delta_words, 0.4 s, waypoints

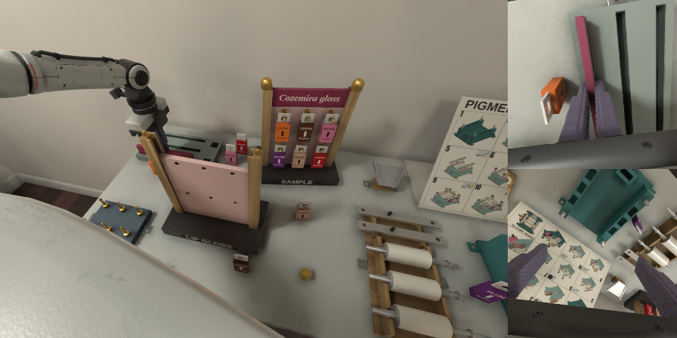R 630 227 85, -4 94 34, -95 7 -29, 128. L -289 513 517, 0 100 0, 22 0 97, 9. Base. Head 28 49. Camera 556, 0 75 66, 100 0 0

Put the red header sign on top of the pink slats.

R right 0 L right 25 up 59 near 16 tipaway 0 close 9 B500500500
